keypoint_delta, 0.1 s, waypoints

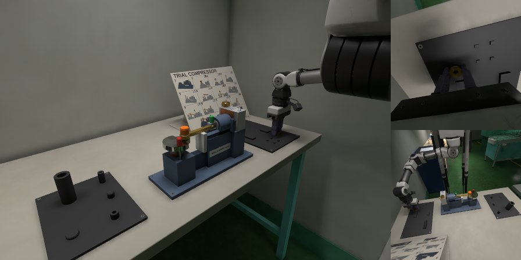R 349 368 864, 0 100 0, -76 0 -65, 27. Base. Camera 382, -1 38 93, 100 2 0

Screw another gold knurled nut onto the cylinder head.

R499481499490499492508499508 B499500500
